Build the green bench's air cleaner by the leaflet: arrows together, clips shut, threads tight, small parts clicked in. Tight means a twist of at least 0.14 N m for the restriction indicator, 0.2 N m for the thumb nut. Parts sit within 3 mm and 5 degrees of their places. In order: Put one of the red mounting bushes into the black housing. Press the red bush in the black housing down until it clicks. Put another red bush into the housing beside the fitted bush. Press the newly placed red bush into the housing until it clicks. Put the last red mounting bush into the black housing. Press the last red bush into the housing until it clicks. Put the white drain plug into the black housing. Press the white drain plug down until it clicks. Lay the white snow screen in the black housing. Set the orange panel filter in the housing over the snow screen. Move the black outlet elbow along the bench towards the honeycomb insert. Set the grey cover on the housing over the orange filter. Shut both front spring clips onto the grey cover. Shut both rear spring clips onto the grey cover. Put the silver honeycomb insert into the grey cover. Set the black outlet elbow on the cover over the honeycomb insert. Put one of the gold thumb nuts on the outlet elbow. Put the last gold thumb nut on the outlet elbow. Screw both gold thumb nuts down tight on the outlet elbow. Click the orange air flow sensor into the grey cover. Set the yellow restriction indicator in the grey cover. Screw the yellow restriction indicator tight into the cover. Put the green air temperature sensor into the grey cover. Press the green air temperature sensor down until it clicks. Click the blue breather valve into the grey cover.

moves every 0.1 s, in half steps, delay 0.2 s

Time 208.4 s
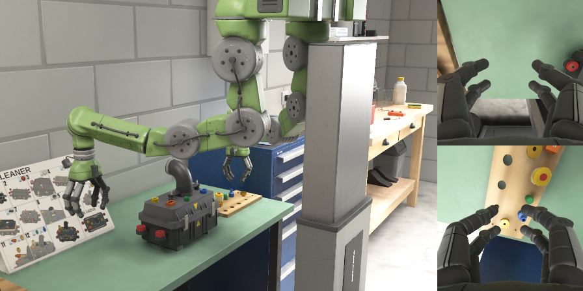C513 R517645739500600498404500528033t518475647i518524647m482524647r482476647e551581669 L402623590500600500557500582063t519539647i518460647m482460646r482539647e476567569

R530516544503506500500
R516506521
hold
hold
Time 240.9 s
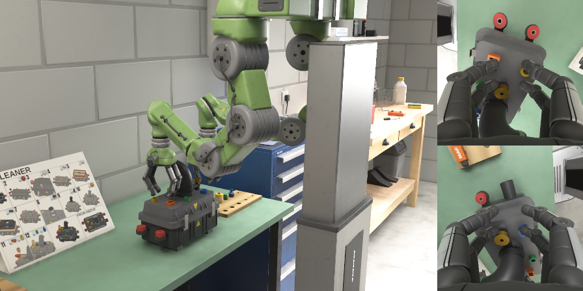C513 R487625674500600500565500424032t518476646i518524647m482523646r482475647e557575645 L453624632501600500406501533031t519524647i518476647m482475647r482523646e498582574

R467498470r500497501 L519498544
R464498470 L520498545m500498501
R498498459m500492498 L485500541r500491499
R539500446m500493498 L445500533m500499500r500489498
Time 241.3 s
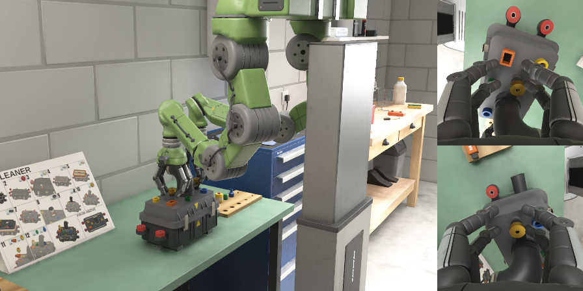C513 R478624674501600500566499424032t518476646i518524647m482530648r482477646e549574648 L460624635499600500405499533031t519524647i518476647m482478646r482532648e501583573

R552500470m500498500 L450496499r500495499
R540498508m500501500 L479496468r500499500
R540500525m500501501 L483498452r500501500
R538500524r500509498 L481498453m500510498
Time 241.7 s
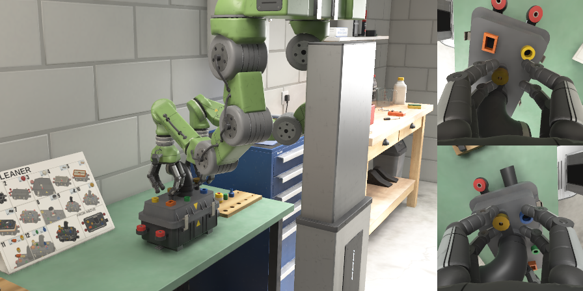C513 R481624667500600500565500424032t518476646i518524647m482523646r482473647e555575645 L453625641501600500406501533031t519524647i518476647m482471648r482523646e496582579

R503500540r500511498 L518498459m500512498r500501500
R464500554r500511498 L558498470m500509498
R454498530r500503500 L555502498m500501500
R463500489r500499501 L527500530m500498501
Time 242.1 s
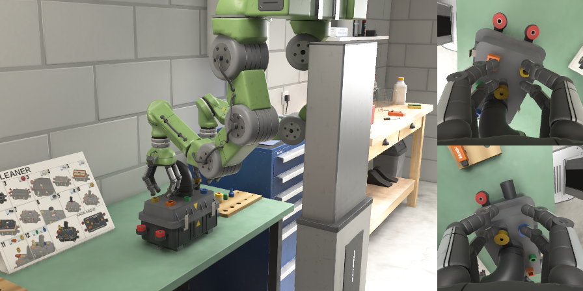C513 R487624674500600500565500424032t518476646i518524647m482524647r482475646e557574645 L453624632500600501406500533031t519524647i518476647m482476646r482524646e499582573

R464498470 L519500544
R464498471 L520500545
R500498458m500492498r500499500 L483500540r500490499
R541498445m500493498 L445500530r500489498
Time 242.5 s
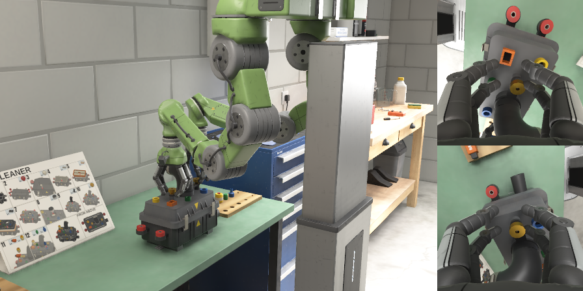C513 R478624674501600500566499424032t518476646i518524647m482530648r482477647e549574648 L460624635499600500405499533031t519524647i518476647m482477647r482532648e501583573

R551498471m500498499 L450498499r500495499
R541498510m500501500 L479496468r500499500
R538500527 L484498453r500501501
R538502527r500509498 L483498455m500510498
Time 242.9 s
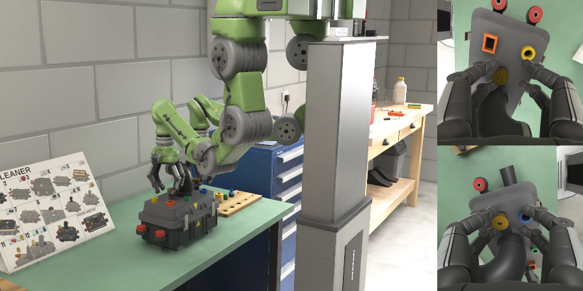C513 R481624667500600500565500424032t518476646i518524647m482522646r482474647e555575644 L453625641501600500406501533031t519524647i518476647m482471648r482522646e496582579

R504502541r500512497 L518498459m500512497r500501500
R465500555r500511497 L559498469m500511497
R455498529r500503499 L555500498m500502500
R463500489r500499501 L526500528m500498501
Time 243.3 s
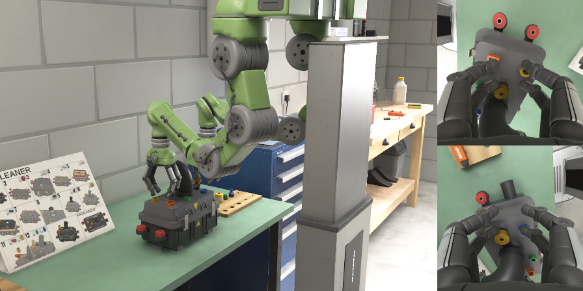C513 R487624674500600500565500424032t518476646i518524647m482524646r482475646e557575645 L453624632500600501406500533031t519524647i518476647m482476647r482523647e498582573

R464498471 L517500542
R464498471m500494499r500498501 L520500545
R500498458m500492499 L485502541r500491498
R541500445m500493499 L446500531m500499500r500489498
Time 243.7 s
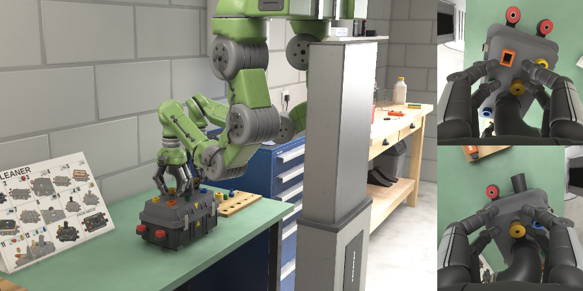C513 R478624674501600500565499424032t518476646i518524647m482530647r482477646e549574648 L460624635499600500405499532031t519524647i518476647m482477646r482532648e501583573

R551498471m500498500 L452496500r500495499
R541498510m500501500 L480496469r500499500
R540500528 L484498453m500505499r500501501
R543502525 L479498456m500510498
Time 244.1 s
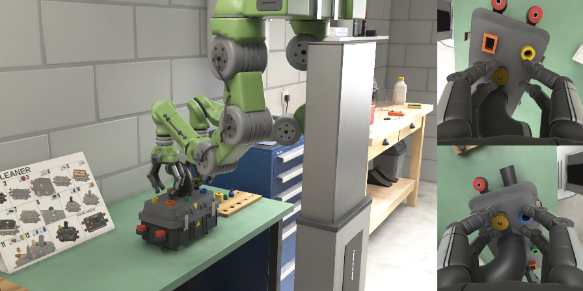C513 R481624667500600500565500424032t518476646i518524647m482523646r482475647e555575644 L453624641501600500406501533031t519524647i518476647m482471648r482523646e496582579

R519500524r500511498 L498498470m500512498r500501500
R487500524500498500500r500512497 L527500487499498501500m500511498
R468500513500486500500r500506499 L535500504499486501500m500502500
R466502497500474500500r500501500 L527500518500474500500m500498500
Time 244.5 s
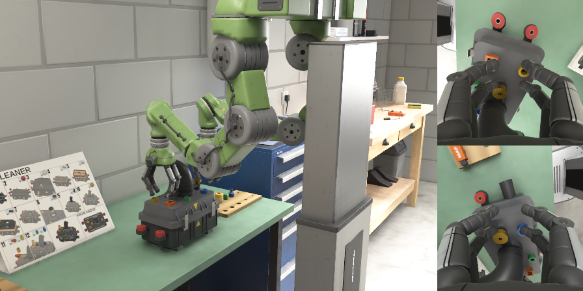C513 R487624672500600500565500424032t518476646i518524647m482524646r482473647e558575644 L451624633500600500406500533031t519524647i518476647m482476646r482524647e497582574

R476502490500468500500r500498501 L517502517500468500500
R487500493500470500500r500497501 L511502511500470500500
R496500496501480501500 L507500504500480500500
R500498497501492501500
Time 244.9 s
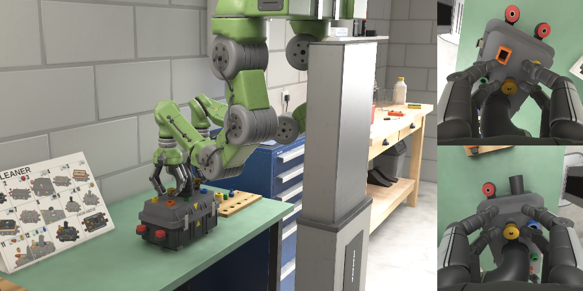C513 R481625673500600499576500435032t518476646i518524647m482524646r482478646e552574646 L457625635500600500402500518031t519524647i518476647m482477646r482524646e499583574

hold
hold
R506500497500524500500t500502500i500497500m500498500r500503500 L497500500500528500500t499497500i500503500m500502500r500498500
R510500496500544500500t500508500i500492500m500492500r500509500 L494500503500550500500t499491500i500508500m500507500r500492500
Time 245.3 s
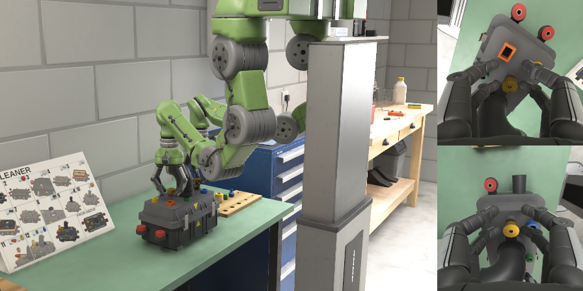C513 R480625673500600500582500442032t518476646i518524647m482524646r482476647e552574646 L457625636500600500400500510031t519524647i518476647m482476646r482524646e499584575

R507498496500534500500t500503500i500497500m500497500r500502499 L496500501500540500500t500497500i500502500m500502500r500498500
R504498496t500512496i500482494m500482494r500518493 L499498499500516500500t500487495i500518493m500518494r500482493
R503498497500502500500t500525487i500463479m500462479r500538478 L501498499t500475486i500537479m500538479r500462479
R503500497500504500500t500537475i500450460m500448459r500552459 L501498499500504500500t500463475i500550461m500552460r500447459
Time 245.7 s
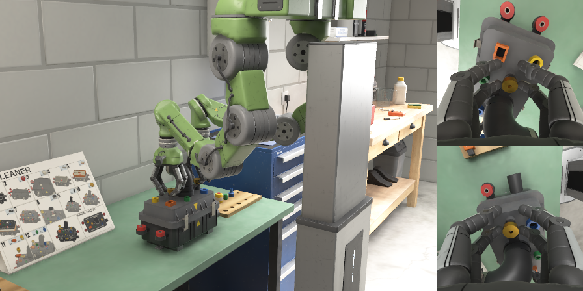C513 R481625672500600500568500427022t518482646i518519647m482520647r482481647e553575646 L456625636500600500405500532021t518518647i518481647m482479646r482520647e499583575

R504498496500526500500t500530478i500461465m500447454r500554453 L499498501500524500500t500471477i500539465m500554454r500446453
R506498491500548500500t500524483i500469475m500451462r500550462 L494496503501548501500t500476483i500531475m500550462r500451462
R508498491500560500500t500518488i500476483m500456471r500543471 L492498500501560501500t500482487i500524482m500543471r500459472
R508498491500560500500t500512492i500483489m500463478r500537478 L490496499501558501500t500488492i500517489m500536479r500467481
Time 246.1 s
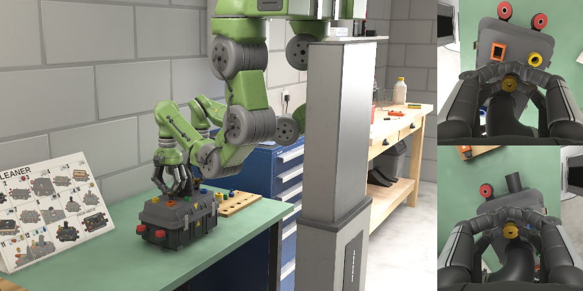C513 R481625672500600499562500422000t518493641i518502639m482517645r482484645e553576646 L456625637500600500408501540000t518506641i518498639m482483645r482515644e498582576

R506498494500540500500t500506496i500491495m500471485r500529485 L491498497500538500500t500494496i500509495m500528486r500474487
Rt500499499i500501500m500479491r500521491 L494498494500516500500t500500499i500500499m500520492r500483493
Rt500493502i500509504m500488496r500511496 Lt500507502i500491504m500510497r500492498
Rt500487504i500518507m500497500r500502500 Lt500513504i500482507m500501500r500501501
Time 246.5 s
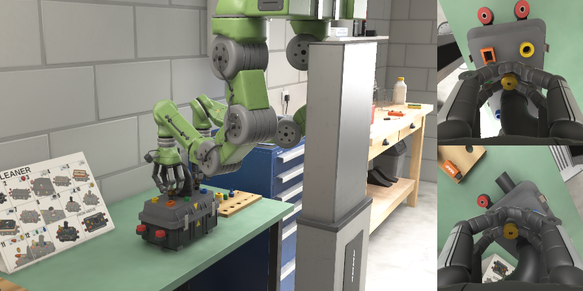C513 R482625670500600499530500405000t518492641i518502639m482518645r482483645e554578645 L455625638501600500429501570000t518508641i518498639m482483645r482515644e498581576

Rt500490504i500515506 Lt500511504i500484506
Rt500513494i500484491m500471486r500529486 Lt500488494i500516491m500528486r500474487
Rt500533481i500457469m500452466r500548466 Lt500467480i500542468m500547466r500454466
Rt500537473i500453457m500446453r500554453 Lt500462473i500547457m500553454r500448454
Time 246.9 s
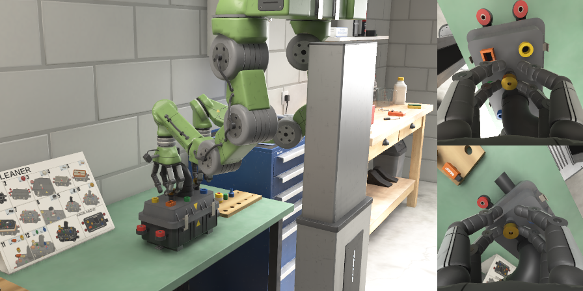C513 R483625671500600499529499404020t518481645i518516645m482519646r482482646e554578645 L455625638501600500430501572020t518519645i518483645m482481646r482518646e498581576

R500498497t500521485i500471475m500453466r500546466 Lt500479485i500528475m500545467r500456467
Rt500501499i500496498m500477490r500522490 Lt500499500i500504499m500521491r500480491
Rt500484506i500520508m500501500r500498500 Lt500517506i500480509m500498501r500504501
Rt500481506i500525509m500505501r500493501 Lt500520507i500475510m500494502r500508502
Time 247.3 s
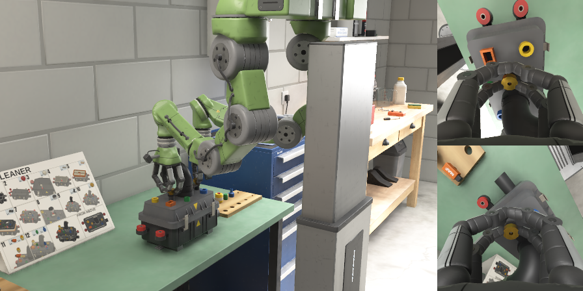C513 R483625671500600499529499404000t518493639i518502637m482518645r482484645e554578645 L455625638501600500430501572000t518507639i518498637m482484645r482515644e498581576

Rt500485505i500521508m500505501r500493501 Lt500516505i500479508m500493502r500508502
Rt500494502m500504501 Lt500506502r500507502
Rt500500501i500502501m500501500r500498501 Lt500500501i500498500m500498500r500502500
Rr500501500 Lm500500499r500499500
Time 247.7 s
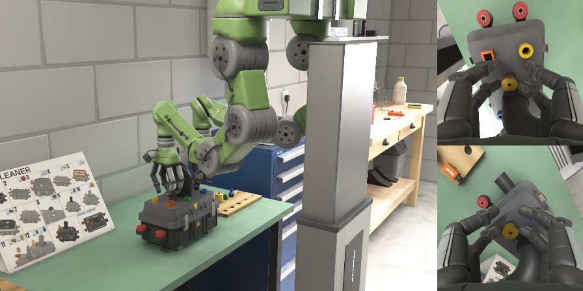C513 R482625670500600499529499404031t518475645i518523646m482522646r482478646e554578645 L455625638500600500430501571032t518525646i518477646m482478647r482522646e498581576

Ri500499500 L501498499t501498500i500501500
Rt501501500 Li500501500m500501500
R501498499500496500500i500499500 L501498499501496501500
R497498503500462500500t500501500i500499500 L506500494500464500500t500499500i500501500
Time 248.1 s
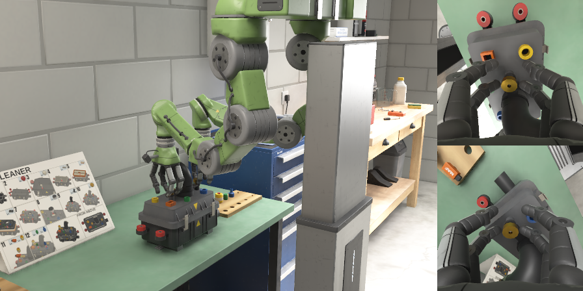C513 R482625670500600499529499404033t518475646i518525647m482523646r482477647e554578645 L454625637500600500430501571033t518525647i518475647m482477646r482523647e497581576

R492500509500420500500 L511500489500426500500i500501500
R489500511501396501500t500501500i500499500 L515498490500402500500i500501500
R490498510501396501500 L518500493500398500500t500499500i500501500
R494498506500432500500 L517500497499398499500i500501500
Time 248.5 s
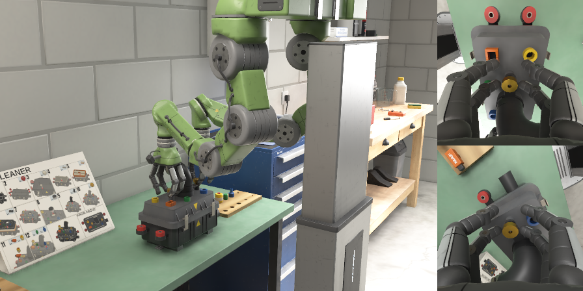C513 R482625671500600499554499416031t518476646i518524647m482523646r482477646e553576646 L455625637500600500414500551031t519524646i518476647m482477647r482523647e498582575

R499498501500472500500 L516498498499402499500
L511498500500434500500
L506500500
hold
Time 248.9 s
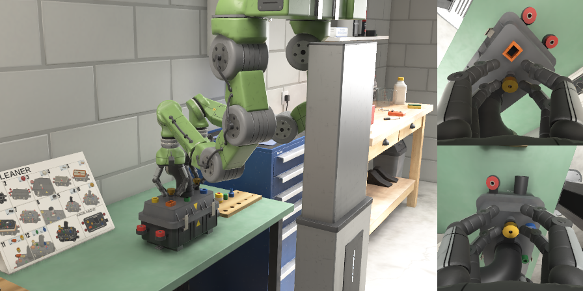C513 R480625673500600499588499452030t519477646i518523647m482523646r482477646e551574647 L459625636500600500402500481029t519523646i518477647m482477647r482523647e499585574

L501498499499500499500
L501498499
hold
Rt500501500i500497500m500498500r500502500 Lt500498500i500502500m500502500r500497500
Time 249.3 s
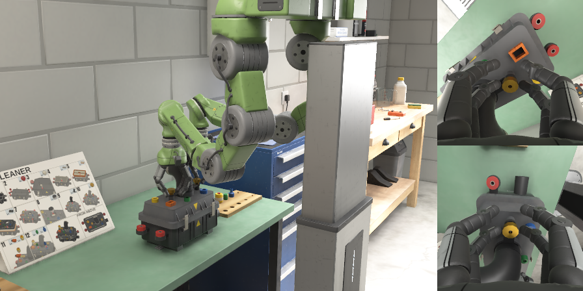C513 R480625673500600500588500452030t519477646i518523647m482523646r482477646e551574646 L459625636500600500405500470029t519523646i518477647m482477647r482523647e500586574

R501498499500496500500t500507500i500495500m500495500r500505500 L501500499500496500500t500493500i500505500m500505500r500495500
R500498500500492500500t500510500i500495500 L503498497500492500500t500495500m500505500r500495500
R501500499500496500500t500504500i500495500m500495500r500505500 L503498497501498501500t500495500i500505500m500505500r500495500
R501500499501504501500t500504500i500495500m500501500r500499500 L501498499501506501500t500495500i500505500m500501500r500499500
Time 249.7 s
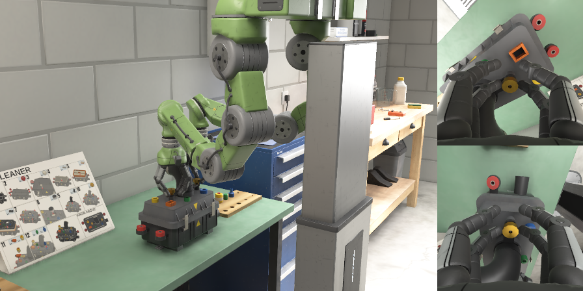C513 R480625673500600500589500453023t519481646i518520647m482520647r482480647e551574646 L459625636501600500405500468022t519519647i518480647m482480647r482520647e499586575

R503500497501508501500t500503499i500494498m500494498r500506498 L501500499t500496500i500505500r500500499
R503500497500506500500t500517492i500476488m500474488r500526488 L501500499500506500500t500492497i500513495m500516494r500483494
R506498497500524500500t500530482i500459472m500455472r500544472 L497500497500524500500t500480489i500530483m500534482r500465482
R507498496500546500500t500533476i500457463m500448458r500552458 L494498497500546500500t500472482i500539471m500546469r500453469
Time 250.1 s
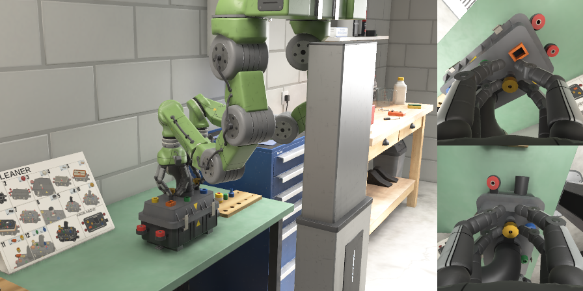C513 R480625673500600500587500452010t519488646i518513646m482519646r482481646e552574646 L459625636500600500405500470011t519513646i518486646m482481647r482520647e500586574

R507498493500560500500t500524483i500467474m500452466r500547466 L491498497500560500500t500480487i500528481m500542473r500457473
R508496491500560500500t500518487i500475482m500458474r500541474 L491498497500560500500t500488492i500518489m500535481r500465481
R506496494500542500500t500512492i500483489m500466482r500533482 L496498499500540500500t500495496i500509495m500526488r500473488
Rt500505497i500491495m500474489r500525489 L500498497501516501500t500502500i500499500m500517494r500483494
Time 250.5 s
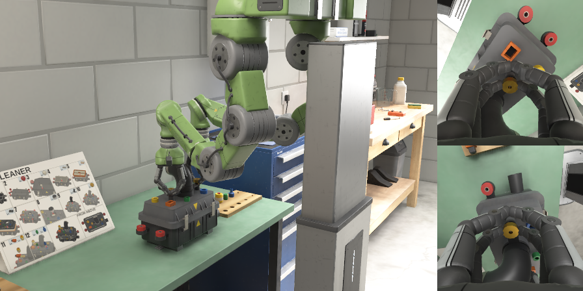C513 R481625672500600500568500427000t519495642i518504641m482518646r482483645e552576646 L458625636500600500400500502000t519506643i518497641m482483646r482517646e499585574

R500498497500506500500t500499500i500501500m500483494r500516494 L501498499501504501500t500508502i500490504m500507498r500493498
Rt500492502i500510504m500493498r500506498 Lt500508502i500488504m500505498r500494498
Rt500491503i500512505m500495499r500504499 Lt500501500i500498501m500513495r500486495
Rt500500499i500499499m500484494r500515494 Lt500480490i500526484m500536479r500462479
